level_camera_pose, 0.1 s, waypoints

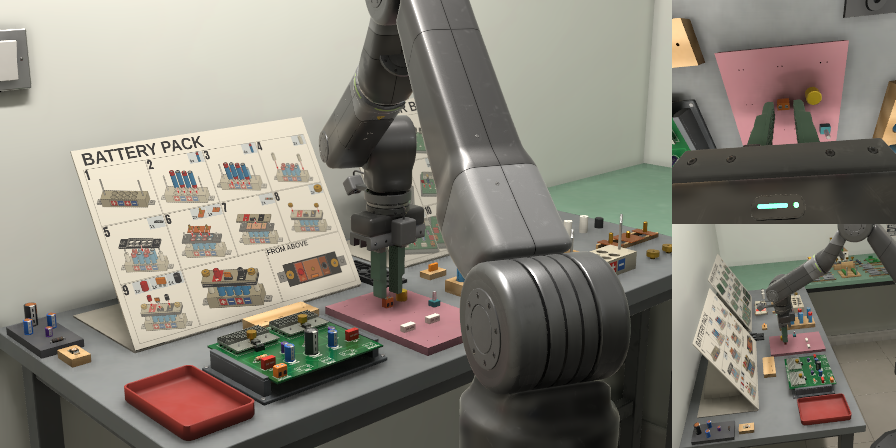R 70 497 1422, 0 100 0, 76 0 65, 22. Base. Camera 529, 0 27 96, 100 1 0
R518624606500600500576500565022 B500500500

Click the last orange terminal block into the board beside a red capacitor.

R518625606499600500577500564022
